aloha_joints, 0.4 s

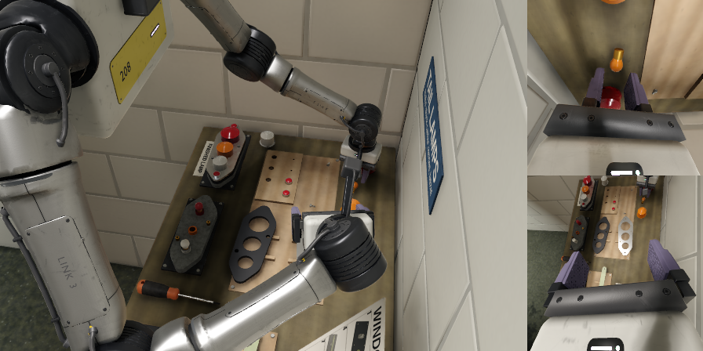R joints 20 30 -27 110 -91 86 -60, 407 -102 378, -21 80 -56, 97 25 -1, 94. L joints 17 26 -26 58 -147 67 82, 457 368 42, 0 0 -100, -97 25 0, 34. Torso joints 691. Camera 423 -656 1010, -15 70 -70, 98 20 -1
[0.296, 0.446, -0.446, 1.012, -2.568, 1.177, 1.430, 0.36, 0.345, 0.520, -0.479, 1.917, -1.592, 1.493, -1.055, 1.00, 0.691]

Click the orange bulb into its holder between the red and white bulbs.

[0.307, 0.438, -0.454, 0.977, -2.565, 1.156, 1.421, 0.36, 0.346, 0.520, -0.478, 1.918, -1.591, 1.494, -1.054, 1.00, 0.691]
